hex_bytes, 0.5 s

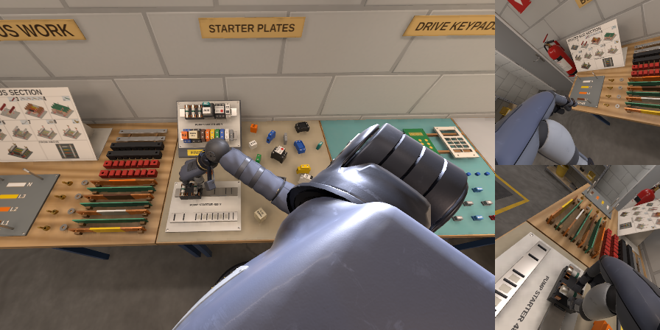R -191 660 329, 0 100 0, -100 0 -3, 0, tips 15 37 125, 16 60 125, 7 45 62, -10 43 56, -22 41 51. L -567 297 1, 0 100 0, 70 0 -72, 96, tips 15 12 123, 21 -106 124, 4 -106 125, -13 -107 122, -28 -104 102. Base. Head -44 57. Camera 728, 0 84 54, 100 0 0

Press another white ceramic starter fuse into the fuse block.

7F47ED888802801854FFF800800800800800800800800800800800800800800800800800800800800800000800800800800800800800800800800800800800800800800800800800800
